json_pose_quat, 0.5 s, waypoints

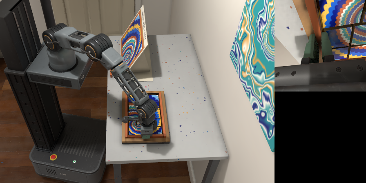R 571 -281 863, 0 0 -100, -24 97 0, 10. Base. Camera 687 -1105 2007, -14 69 -71, 98 21 1
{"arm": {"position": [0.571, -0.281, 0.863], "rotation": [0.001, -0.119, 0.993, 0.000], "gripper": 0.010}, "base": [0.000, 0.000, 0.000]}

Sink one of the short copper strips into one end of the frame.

{"arm": {"position": [0.570, -0.281, 0.863], "rotation": [0.000, -0.119, 0.993, -0.005], "gripper": 0.025}}
